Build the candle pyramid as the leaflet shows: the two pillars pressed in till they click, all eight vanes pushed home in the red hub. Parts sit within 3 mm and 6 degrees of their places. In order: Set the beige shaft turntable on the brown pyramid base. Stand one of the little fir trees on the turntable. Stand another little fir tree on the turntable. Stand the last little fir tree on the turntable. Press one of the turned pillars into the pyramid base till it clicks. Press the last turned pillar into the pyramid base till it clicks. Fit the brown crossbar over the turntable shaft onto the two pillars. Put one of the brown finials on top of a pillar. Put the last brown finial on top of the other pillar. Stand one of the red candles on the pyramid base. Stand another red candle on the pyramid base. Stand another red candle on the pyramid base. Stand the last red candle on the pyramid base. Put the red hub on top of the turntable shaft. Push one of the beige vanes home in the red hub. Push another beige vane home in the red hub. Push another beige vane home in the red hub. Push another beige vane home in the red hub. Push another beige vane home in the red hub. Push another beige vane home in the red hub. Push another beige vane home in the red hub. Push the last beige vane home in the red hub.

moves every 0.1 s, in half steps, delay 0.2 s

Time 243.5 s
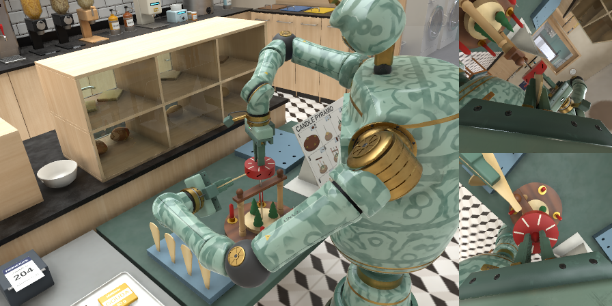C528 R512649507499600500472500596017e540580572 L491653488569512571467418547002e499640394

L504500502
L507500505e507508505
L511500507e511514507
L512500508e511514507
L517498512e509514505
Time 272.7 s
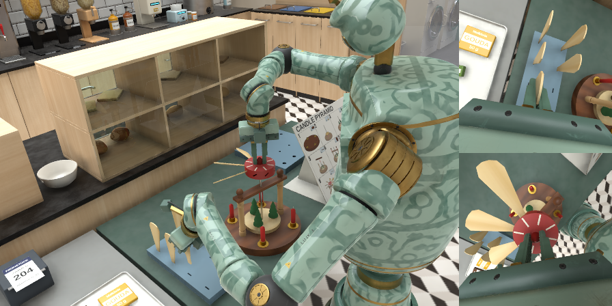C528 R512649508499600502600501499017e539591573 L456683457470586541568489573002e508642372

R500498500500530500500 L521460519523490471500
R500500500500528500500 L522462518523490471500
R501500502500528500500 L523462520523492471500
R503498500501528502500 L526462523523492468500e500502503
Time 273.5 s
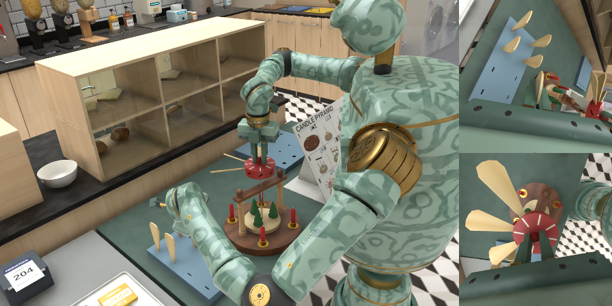C528 R512649508500600502591501459017e539593573 L465667465498575566542441569002e507639370

R502500499 L530470528517494466500
R501498502500500500500 L531472529517496466500
L532476528515496465500
R500498500 L532478531513498464500
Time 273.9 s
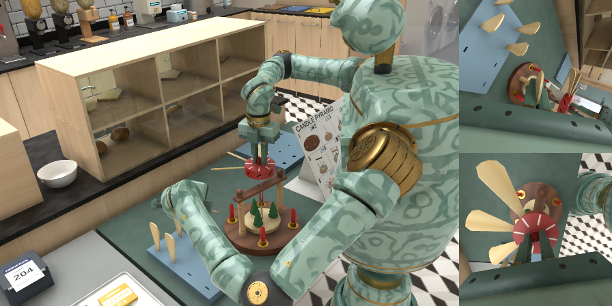C528 R512649508499600502587502452017e539595573 L471661471512565575523425562002e506639372

L533480532513498464500
L532482533513498464500
L532486533511500463500
L532488533511502463500
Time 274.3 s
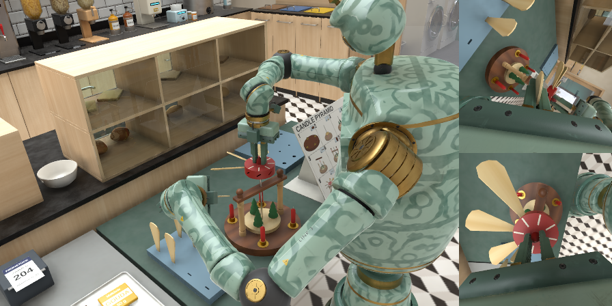C528 R512649508500600502588501452017e539595573 L479656478527551581498416554002e506641376

L533492535510502464500
L529494533508502465500
L525496528506502469500
L520500525504502476500
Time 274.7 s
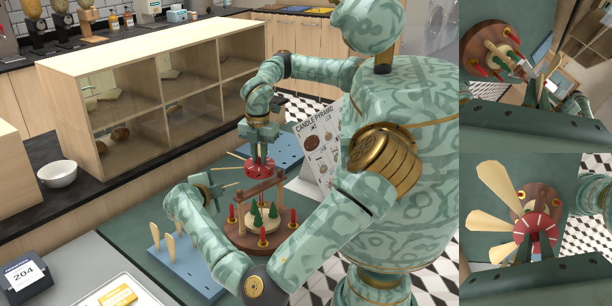C528 R512649508499600502588501452017e539595573 L485654485538539584479415549002e506643380

L517502522503502485500
L513502513501500492500
hold
L502500499500500500500
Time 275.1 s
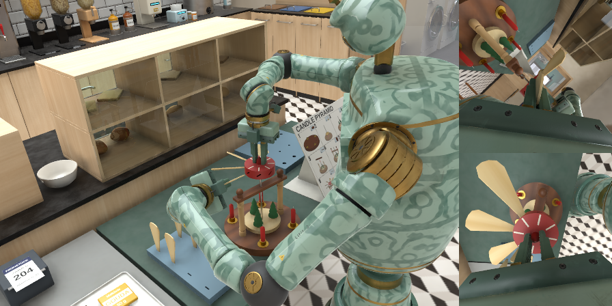C528 R512649508499600502588501452017e539595573 L488654490545530584466418547002e506646385

hold
hold
L505498503
L509498505
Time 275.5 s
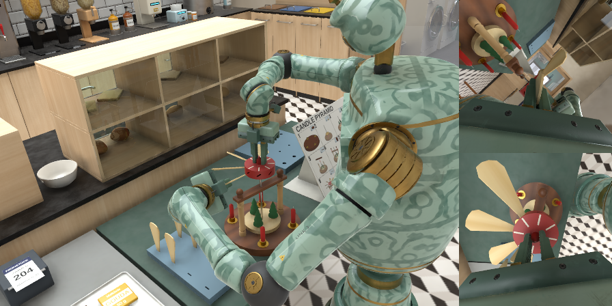C528 R512649508499600502588501452017e539595573 L489655490545529584466419547002e506646385

L511498507501500502500
L512498508
L517498512
L521498514
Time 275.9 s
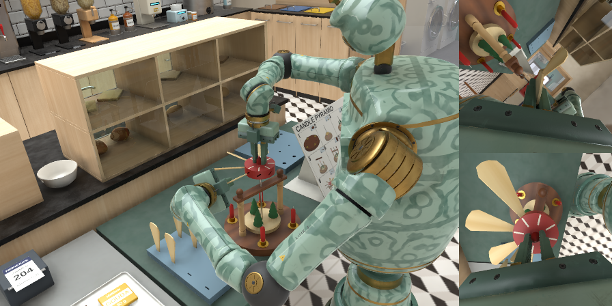C528 R512649508500600502588501452017e539595573 L491654491545529584466418546002e507647386

L522498515
L521498514
L515500509
hold
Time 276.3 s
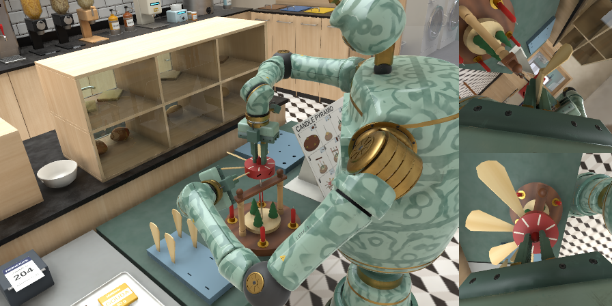C528 R512649508499600502588501452017e539595573 L495654494545529584466418546002e507648387

hold
L503498500502502499528
hold
L501500502500500500500
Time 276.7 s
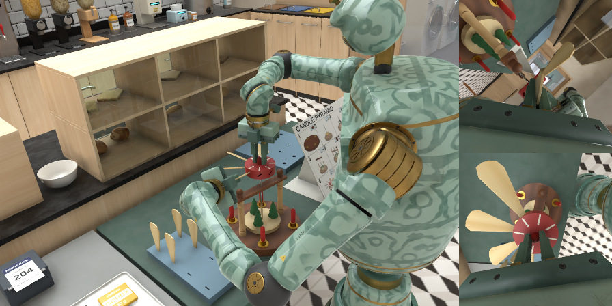C528 R513649508500600502588501452017e539595573 L495654495545529584466418546005e508648387

hold
hold
hold
L496492483
L493484465
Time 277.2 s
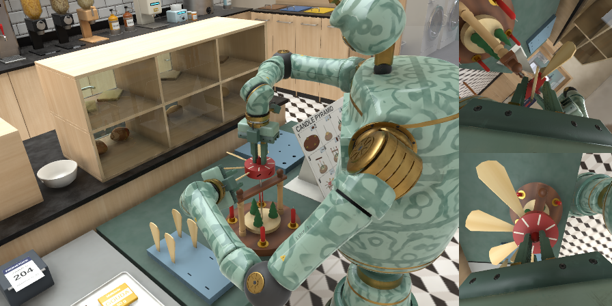C528 R512649508499600502588501452017e539595573 L496654495545529584466418546030e508648387

L488476446
L486472437500500503500
L485476443496502514500e499478457
L487484454490502526500
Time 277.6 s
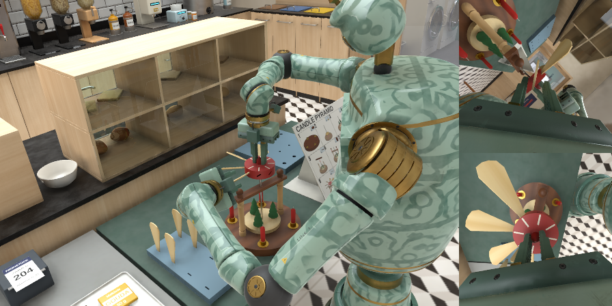C528 R512649508500600502588501452017e539595573 L494652489545529584466418546030e508646382

L482488461486502534500
L477492465485504535500
L468498472485506535500
L461502480485506535500
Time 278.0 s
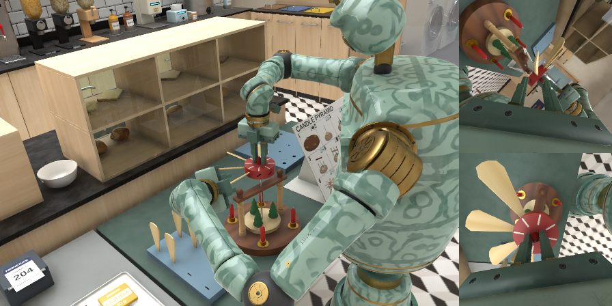C528 R512649508500600502588501452017e539595573 L490648478540541582480417551030e506641373

L457510491485506535500
L456516502482506535500
L459520510482508535500
L463522514481510533500
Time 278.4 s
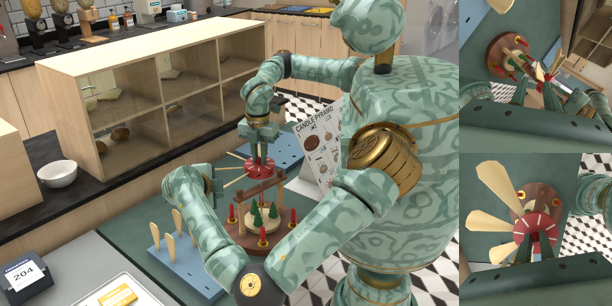C528 R512649508500600502588501452017e539595573 L482649474530559575503421561030e502634373

L466526515481510533500
L465530517481510533500
L468532518479512532500
L471532515478512530500
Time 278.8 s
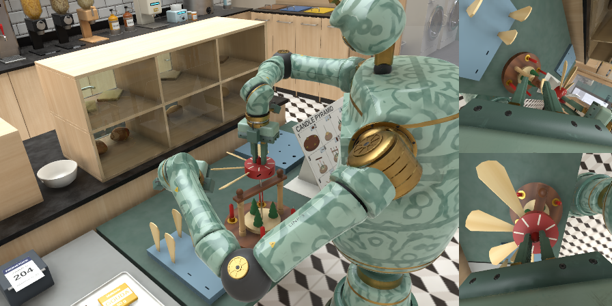C528 R512649508500600502588501452017e539595573 L473654477517576563529435570030e497631382

L473532514477512529500
L474534513477514529500
L476536512475516530500
L478540510474514528500e495504542
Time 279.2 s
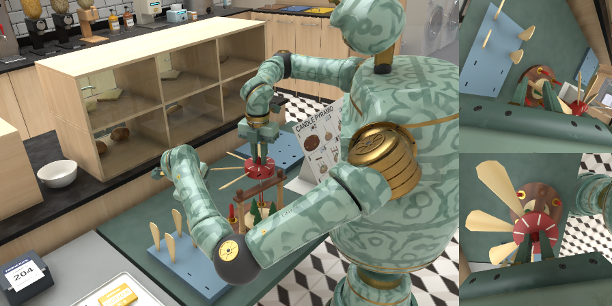C528 R512649508500600502588501452017e539595573 L467661479507586551545452575030e494630388

L481540508474514526500
L485540507476516524500
L487538503475516523500
L491536502477514519500
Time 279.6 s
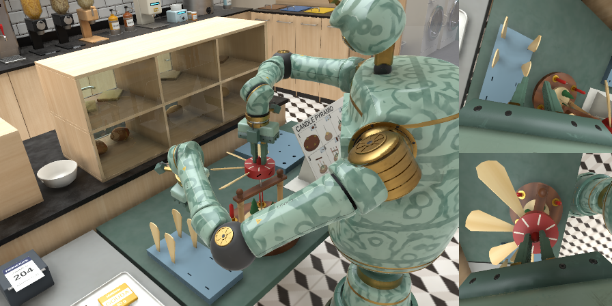C528 R512649508500600502588501452017e539595573 L462670482492594533563479575030e493630399

L493530501481510515500
L496526501488506510500
L497514500494504505500
hold
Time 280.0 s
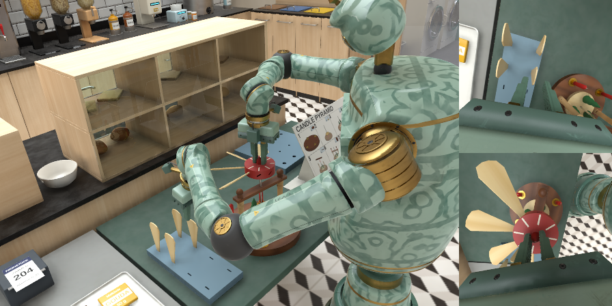C528 R512649508499600502588501452017e539595573 L460676482484597520570497571030e493630403

hold
hold
L501514502
L501530502
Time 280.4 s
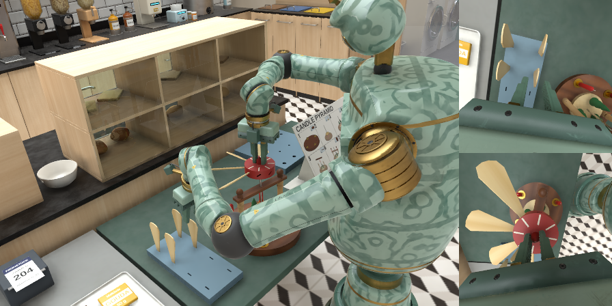C528 R512649508500600502588501452017e539595573 L459678482482597518572501570030e493631404

L500546503
L497552505501498502500
L495558507
L495556504
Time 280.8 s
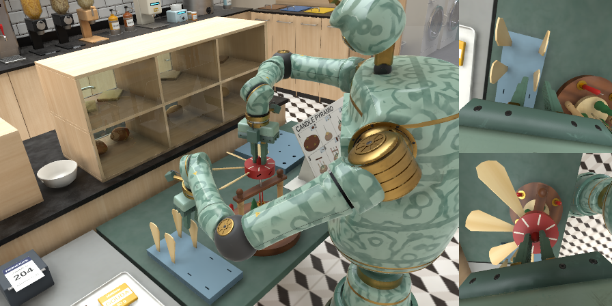C528 R512649508500600502588501452017e539595573 L459685483482597518572500570030e494633405

L498548504
L497536502
L498520501
hold
